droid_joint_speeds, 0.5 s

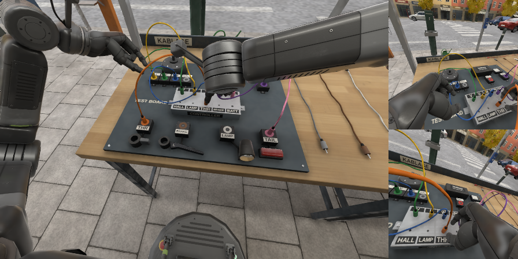R joints 126 16 -110 110 68 -76 127, 512 12 86, 14 23 -96, 92 -39 4, 11, tips 14 29 124, 15 65 126, 6 44 68, -10 41 60, -22 40 55. L joints 60 49 -17 109 75 -84 53, 533 221 166, 3 -63 -78, -100 -4 0, 10, tips 15 -29 125, 15 -64 126, 6 -44 75, -10 -40 66, -21 -39 59. Torso joints 187. Base. Camera 150 13 419, 57 9 -82, 12 -99 -2

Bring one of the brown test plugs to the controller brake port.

[0.28, 0.30, 0.20, 0.09, 0.33, -0.10, -0.36, 0.89, 0.000, 0.000, 0.000, 0.000, 0.000, 0.000, 0.001, 0.000, 0.007, 0.000, -0.001, 0.007, -0.001, -0.001, 0.004, 0.74, -0.09, -0.29, -0.03, 0.09, -0.51, 0.20, 0.89, 0.000, 0.000, 0.000, 0.000, 0.000, 0.000, 0.000, 0.000, 0.000, 0.000, 0.000, 0.000, 0.000, 0.000, 0.000, -0.002, 0.000, 0.000, 0.000]
